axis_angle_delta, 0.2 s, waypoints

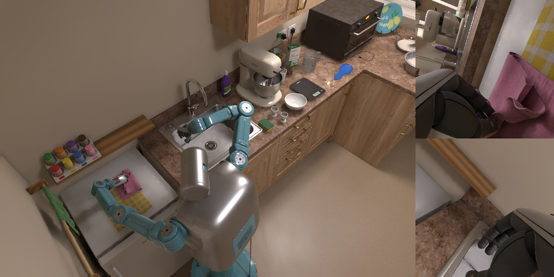R 431 -253 1122, 9 -2 -100, 99 -14 9, 36, tips 15 21 124, 21 72 125, 4 73 125. L 665 97 894, 40 -28 -87, 30 94 -16, 1, tips 15 -40 124, 21 -57 125, 4 -56 125. Base. Camera -425 506 2399, 44 -49 -75, -79 -61 -6

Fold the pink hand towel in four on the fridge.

right position: 0.0 0.0 -0.1; gripper: 3.6; thumb: 0.0 0.0 0.0; index: 0.0 -0.1 0.0; middle: 0.0 0.0 0.0
left position: 0.2 0.4 -0.2; rotation: 0.97 0.06 0.23 0.2; gripper: 0.0; thumb: 0.0 -0.5 -0.2; index: 0.0 0.6 -0.2; middle: 0.0 0.3 -0.2
base: 0.0 0.0 0.0
